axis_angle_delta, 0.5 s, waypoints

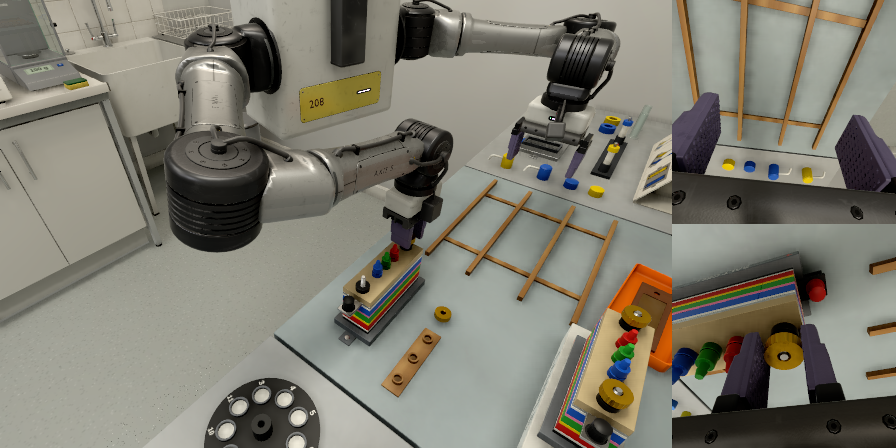R 372 -59 977, 0 -1 -100, -18 98 -1, 28. L 441 201 1078, 0 0 -100, -97 -25 0, 94. Base. Camera 733 -476 1418, -64 46 -62, 58 81 0

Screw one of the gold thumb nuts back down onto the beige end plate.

right position: 0.1 0.1 0.0; rotation: 0.00 -0.01 -1.00 65.2; gripper: 4.3
left position: 0.0 0.0 0.0
base: 0.0 0.0 0.0
